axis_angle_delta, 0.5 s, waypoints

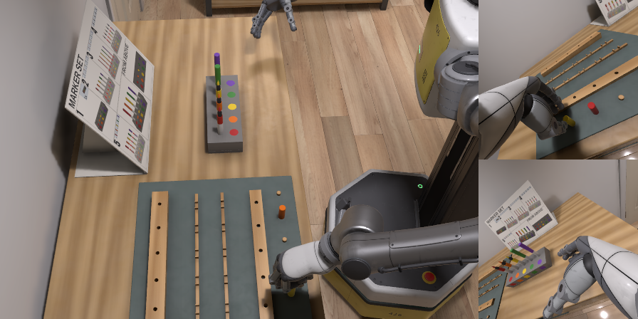R 526 -186 140, -2 90 -43, 91 -16 -38, 104, tips 9 -10 133, 25 112 135, 6 113 135, -11 113 131. L 410 577 80, -1 -1 -100, -96 -27 1, 24, tips 15 -31 134, 25 -71 136, 7 -71 135, -11 -43 72. Base. Camera 460 1104 1145, 8 -62 -78, -99 -13 0

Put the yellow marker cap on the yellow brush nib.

right position: 0.0 0.0 0.0; rotation: 0.90 -0.44 0.02 0.1; index: 0.0 0.0 0.0; middle: 0.0 0.0 0.0; ring: 0.0 0.0 0.0
left position: 0.0 -0.2 -2.6; rotation: 0.62 -0.54 0.58 0.7; gripper: 2.4; thumb: 0.0 0.0 0.0; middle: 0.0 -0.1 0.0; ring: 0.0 0.0 0.0
base: 0.0 0.0 0.0
